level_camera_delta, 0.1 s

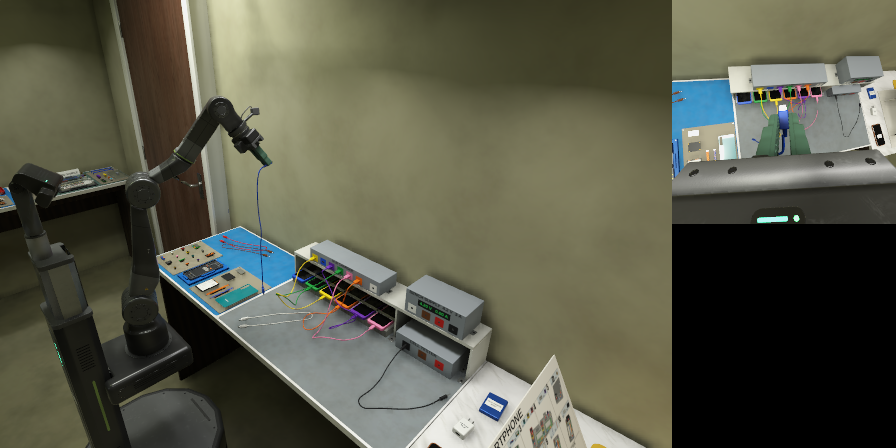R -232 414 1361, 57 81 17, 62 -29 -72, 11. Base. Camera 1013, 0 43 90, 100 -1 0

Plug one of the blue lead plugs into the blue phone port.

R536517445492503497489 B500500500
